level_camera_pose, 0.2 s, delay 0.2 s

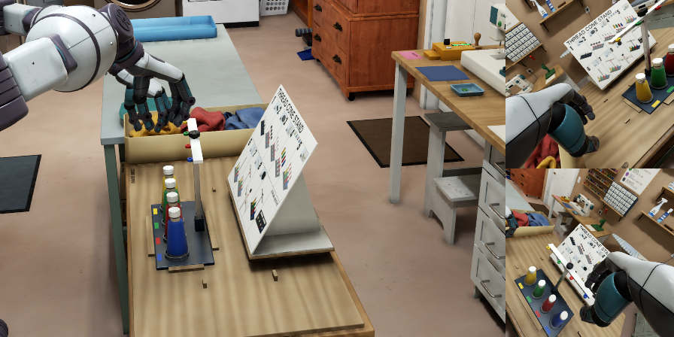R -209 605 1614, 0 100 0, 86 0 52, 40, tips 21 28 153, 33 88 155, 9 88 155. L -307 785 2053, 1 100 -1, -100 1 6, 36, tips 22 -30 154, 34 -86 155, 9 -86 155. Base. Camera 971, -1 41 91, 100 2 0
R448651653500600500586500552040t500500500i500500500m500500500 L423696763501600499400501506036t500500500i500500500m500500500 B500500500

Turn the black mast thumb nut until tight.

R442652640499600500586501552040 L423696763500600499400500506036i500499500
